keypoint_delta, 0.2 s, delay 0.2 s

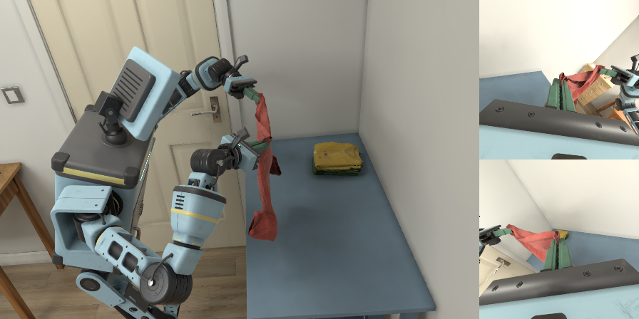R -1 634 968, 67 27 69, 65 24 -72, 2. L -3 630 1248, 63 26 -73, -68 -28 -68, 3. Base. Camera 1157, -6 57 82, 99 11 0

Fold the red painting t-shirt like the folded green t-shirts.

R498494492499495502494494509 L496501499505502503498500498 B500500500
